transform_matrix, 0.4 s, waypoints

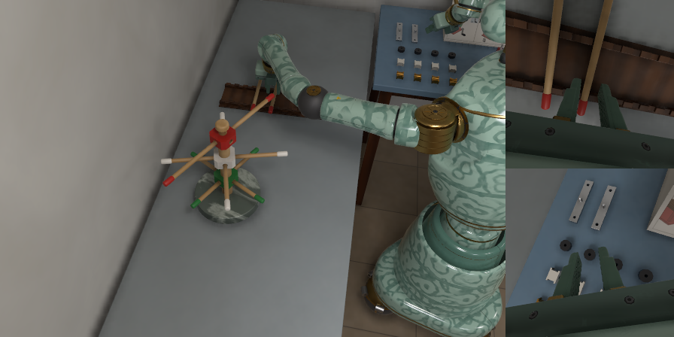R 562 -277 165, 60 -12 -79, -21 -98 -1, 25. L 690 323 72, 12 -12 -99, -68 -73 1, 25. Base. Camera -379 1071 1232, 54 -33 -77, -53 -84 -1
right matrix: 0.773 -0.212 0.598 0.562 -0.175 -0.977 -0.120 -0.277 0.610 -0.012 -0.793 0.165; gripper: 0.025
left matrix: 0.720 -0.683 0.121 0.690 -0.672 -0.730 -0.123 0.323 0.172 0.007 -0.985 0.072; gripper: 0.025
base: 0.000 0.000 0.000

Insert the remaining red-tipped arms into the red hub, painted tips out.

left matrix: 0.711 -0.692 0.124 0.691 -0.682 -0.722 -0.119 0.322 0.171 0.000 -0.985 0.025
